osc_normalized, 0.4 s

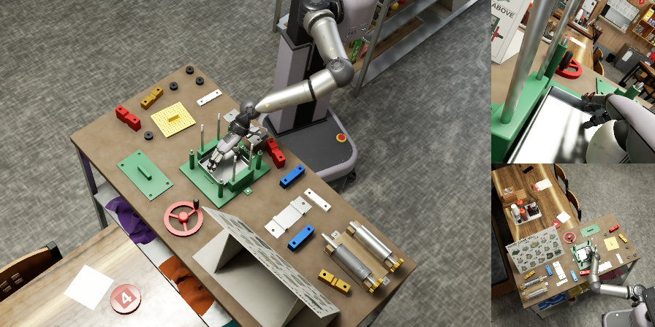R 375 -589 35, 32 -3 -95, 8 -100 6, 81, tips -4 -6 101, 20 110 93, 1 108 101, -10 82 102. Base. Camera 1303 -1057 1646, -47 27 -84, 41 91 6

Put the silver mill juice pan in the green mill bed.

[0.014, 0.009, 0.001, 0.000, 0.000, 0.000, -1.00, 0.000, 0.000, 0.000, 0.000, 0.000, 0.000, 0.000, 0.000, 0.000, 0.000, 0.000, 0.000, 0.000, 0.000, 0.000]
